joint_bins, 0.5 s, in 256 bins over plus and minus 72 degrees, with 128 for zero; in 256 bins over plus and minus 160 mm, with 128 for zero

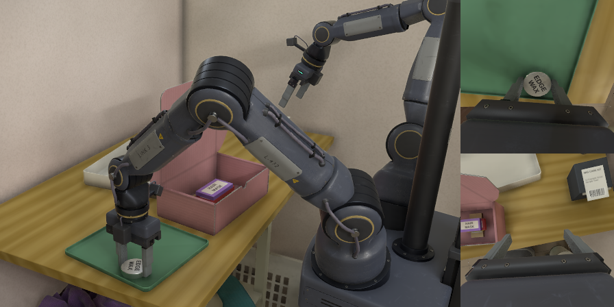R joints -11 0 -18 106 -19 48 -4, 450 -320 1081, 41 1 -91, 4 -100 0, 110. L joints 31 35 16 97 -39 49 -80, 460 359 856, 0 0 -100, -100 -4 0, 57. Torso joints 512. Base. Camera -207 1039 1504, 50 -78 -38, -83 -55 4

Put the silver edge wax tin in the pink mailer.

128 128 128 128 128 128 128 255 125 120 135 128 131 139 132 125 128 128 128 128
